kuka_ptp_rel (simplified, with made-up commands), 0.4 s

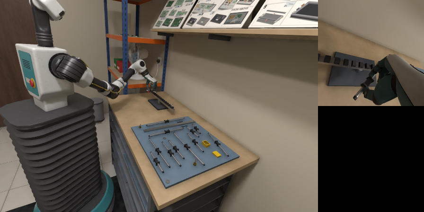R joints 53 -13 69 -40 -97 50, 631 -208 137, -1 1 -100, 58 -81 -1, 15, tips 15 26 124, 15 69 125, 6 44 67, -10 41 59, -21 41 54. Torso joints 329. Base. Camera -331 -887 542, 77 47 -42, 55 -83 9

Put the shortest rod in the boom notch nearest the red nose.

PTP_REL {A1 -0.36, A2 0.06, A3 0.90, A4 0.00, A5 -0.12, A6 -0.28}
GRIP(0.0)
SET_base({forward 42.2, left 8.7, turn_left 6.12})
